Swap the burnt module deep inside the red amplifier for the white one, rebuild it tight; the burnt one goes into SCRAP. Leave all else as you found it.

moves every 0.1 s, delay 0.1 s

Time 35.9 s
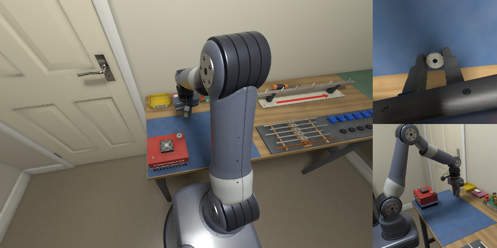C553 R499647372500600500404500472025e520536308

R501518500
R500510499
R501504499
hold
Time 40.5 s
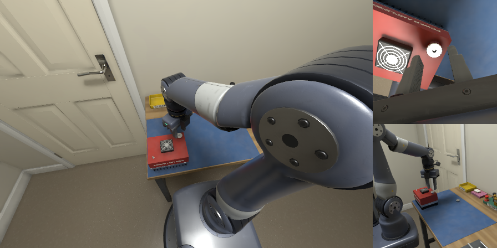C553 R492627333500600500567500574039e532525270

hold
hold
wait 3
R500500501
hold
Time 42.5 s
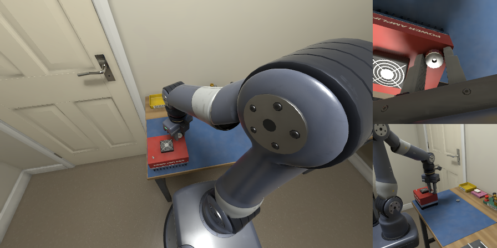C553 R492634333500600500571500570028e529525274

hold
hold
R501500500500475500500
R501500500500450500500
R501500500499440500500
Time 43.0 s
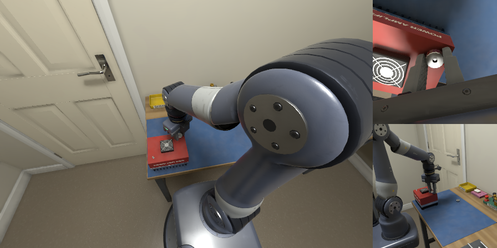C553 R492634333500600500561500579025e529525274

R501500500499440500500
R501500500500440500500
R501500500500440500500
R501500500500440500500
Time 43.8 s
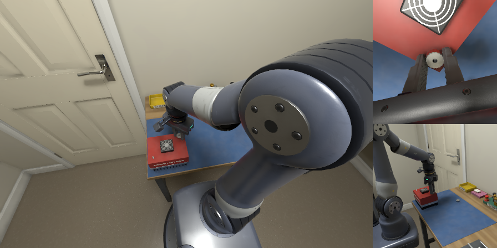C553 R492633333500600500409500542025e529525274

R501500500499439499500
R501500500500440500500
R501500500500440500500
R501500500500440499500
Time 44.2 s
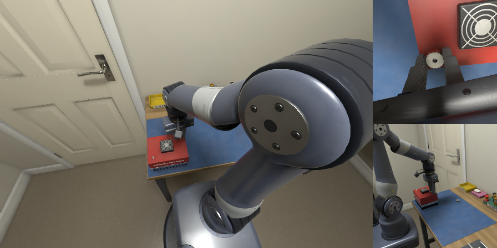C553 R492633333500600500411500454025e529525274

R501499500500440499500
R501500500500440499500
R501500500500440500500
R501500500500440500500
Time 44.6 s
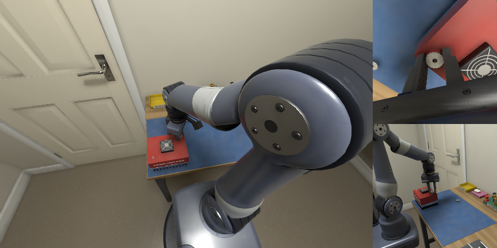C553 R492633333500600500480500402025e529525274

R501500500500440499500
R501500500500440499500
R501499500499440500500
R501499500499440500500
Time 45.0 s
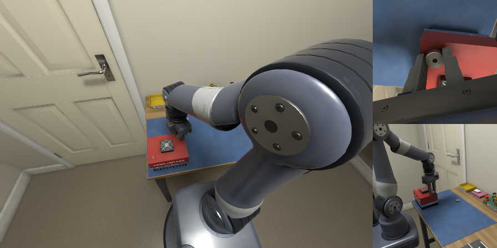C553 R492633333500600500564500423025e529525274

R501499500500440499500
R501500500500441499500
R501500500500444500510
R501500500500465500506
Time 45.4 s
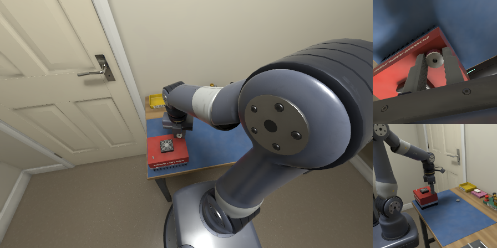C553 R492633333500600500600500502025e529525274

R501500500500488500500
hold
R500499500
hold
hold
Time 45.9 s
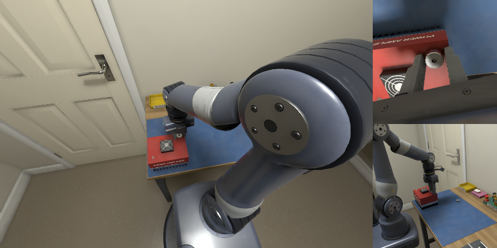C553 R492633333500600500594500533031e529525274

hold
R501500499500525500500
R501500499500550500500
R501500500500559500500
R500500500500559500500
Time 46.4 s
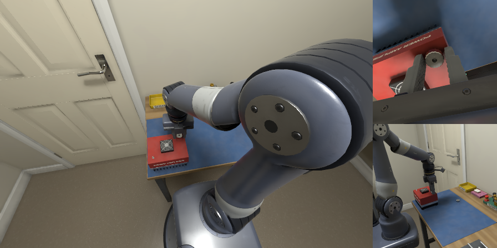C553 R492633333500600500600500497031e529525274

R500500500500560500500
R501499500501561500500
R501499500501560500500
R500500500500560500500
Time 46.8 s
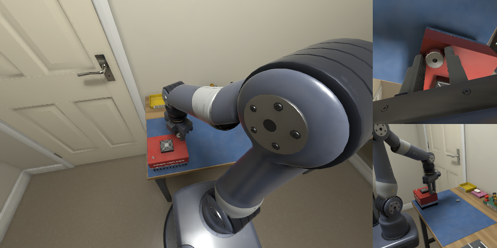C553 R492633333500600500569500428031e529525274

R500500500500560501500
R501500500500560501500
R501500499500560500500
R501500500500560500500
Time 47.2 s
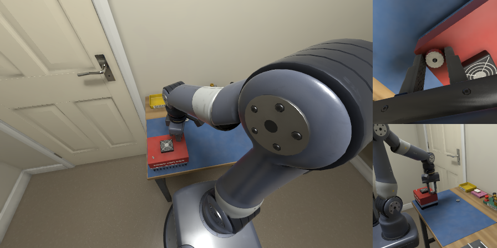C553 R492633333500600500476500403031e529525274

R500499500500560500500
R501499500500560500500
R501500500501560500500
R501500500501560500500
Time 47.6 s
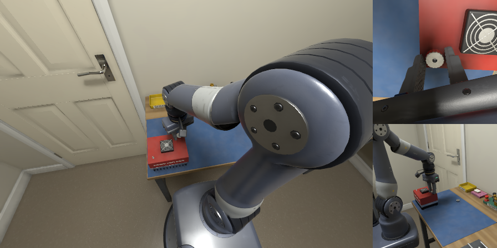C553 R492633333500600500409500459031e529525274

R500500500500561501500
R500500500500560501500
R501500500500560500500
R501499499500560500500
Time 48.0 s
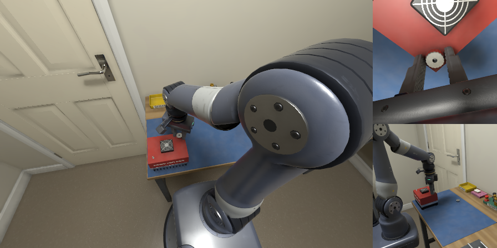C553 R492633333500600500406500535031e529525274

R500499500501560500500
R500500500501561500500
R501500500500560500500
R501500500500559500500
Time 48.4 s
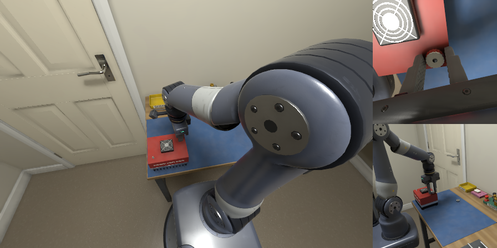C553 R492633333500600500481500598031e529525274

R500500500501560500500
R500500500501556500488
R501499500500535501500
hold
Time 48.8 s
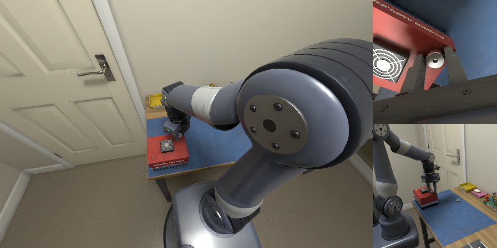C553 R492633333500600500563500578026e529525274

R501499499500502500500
hold
hold
R501499500500475500500
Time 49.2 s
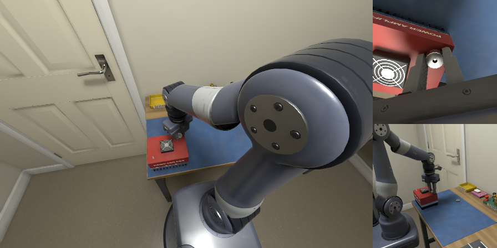C553 R492633333500600500571500570024e529525274

R501499500500450500500
R501499500500441500500
R500499500500440500500
R500499500500439500500
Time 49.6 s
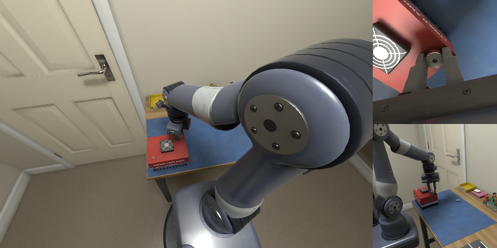C553 R492633333500600500521500598024e529525274

R500499500500440499500
R500499500500440499500
R500499500499440500500
R501499500499440500500
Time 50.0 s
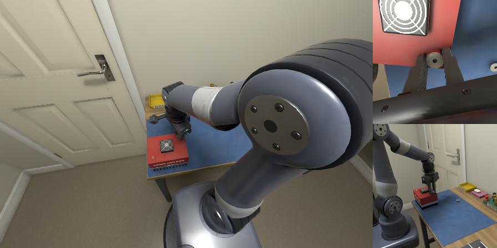C553 R492633333500600500445500584024e529525274

R501499500499440500500
R501499499500440500500
R501499499500440500500
R501499499500440499500
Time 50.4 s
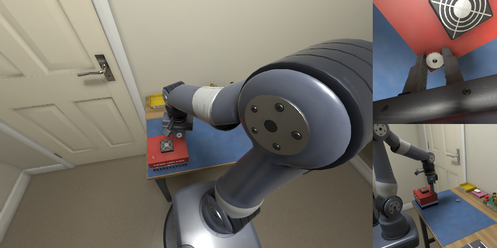C553 R492633333500600500400500498024e529525274

R501499499500440499500
R501499499499440499500
R501499499499441499500
R501499499500440500500
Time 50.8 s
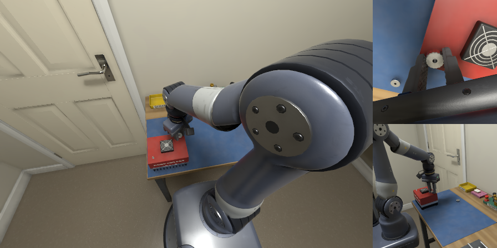C553 R492633333500600500439500420024e529525274

R501499500500439500500
R501499500500440499500
R501499500500440499500
R501499500499440500500
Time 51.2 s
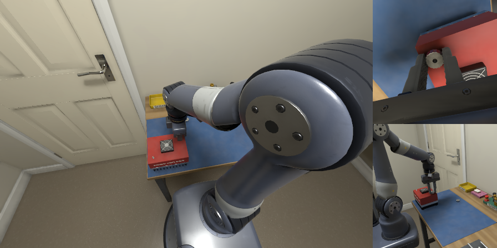C553 R492633333500600500524500403024e530525274

R501499500499440500500
R501499500500441499500
R501499500500441499500
R501499500500440500500
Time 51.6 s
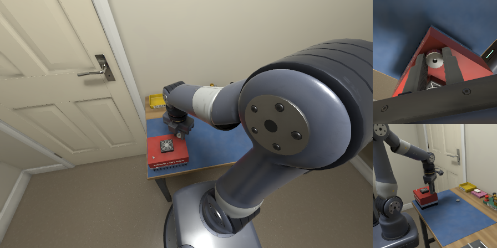C553 R492633333500600500591500459024e529525274

R501499500500444500510
R501499500500465500507
R501500500500487500500
hold
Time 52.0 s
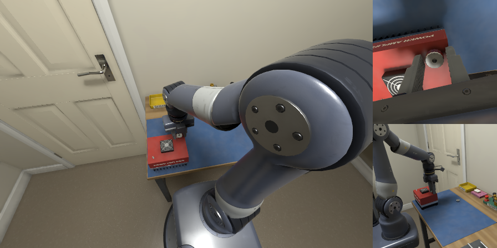C553 R492633333500600500595500531034e530525274

hold
hold
R500499499500525500500
R500499499500550500500
